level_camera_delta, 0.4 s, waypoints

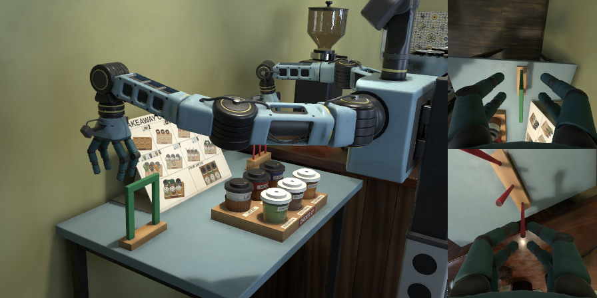R 203 450 1790, 15 98 9, -49 0 87, 13, tips 18 -14 131, 19 15 131, -19 15 131, -19 -15 131. L -249 386 1041, 0 100 0, -86 0 50, 56, tips 19 36 131, 19 -36 131, -19 -36 131, -19 36 131. Base. Camera 612, 1 30 95, 100 -4 0

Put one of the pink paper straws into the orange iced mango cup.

R500500500500500500487t500510500i500492500m500492500r500508500 L500500500500500500501t500500500i500500500m500499500r500501500 B500500500
